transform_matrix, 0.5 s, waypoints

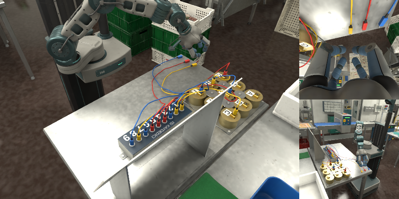R 443 385 101, 15 58 -80, -50 74 44, 32, tips 0 -25 157, 25 0 157, 0 25 158, -25 0 158. Base. Camera 1009 -427 717, -53 46 -71, 66 75 -1
matrix: -0.852 -0.502 0.148 0.443 -0.336 0.742 0.580 0.385 -0.401 0.444 -0.801 0.101; gripper: 0.032; thumb: 0.000 -0.025 0.157; index: 0.025 0.000 0.157; middle: 0.000 0.025 0.158; ring: -0.025 0.000 0.158
base: 0.000 0.000 0.000

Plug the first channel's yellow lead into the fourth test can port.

matrix: -0.844 -0.506 0.176 0.433 -0.328 0.748 0.577 0.381 -0.423 0.430 -0.798 0.025; gripper: 0.031; thumb: 0.000 -0.026 0.157
